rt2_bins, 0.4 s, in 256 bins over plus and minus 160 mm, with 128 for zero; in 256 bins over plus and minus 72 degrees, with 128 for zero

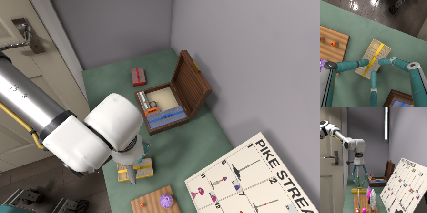R 346 -587 59, 1 0 -100, 93 37 0, 25, tips 0 -19 199, 17 10 199, -16 9 199. Base. Camera 206 -689 645, 52 9 -85, 19 -98 1

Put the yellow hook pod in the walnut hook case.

0 128 128 118 128 128 127 219 128 128 128 128 128 128 128 128 128 128 128 128
